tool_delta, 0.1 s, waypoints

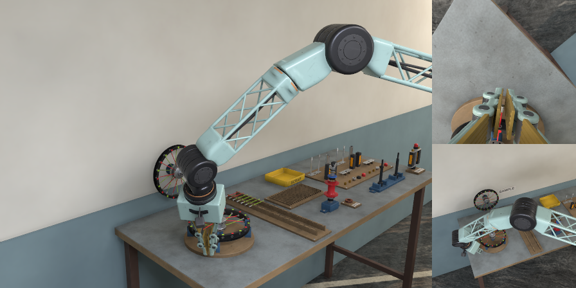R -25 671 1184, 8 92 39, -98 0 20, 5. Base. Camera 733, 0 28 96, 100 0 0

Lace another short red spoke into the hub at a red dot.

R471500508500500500495 B500500499
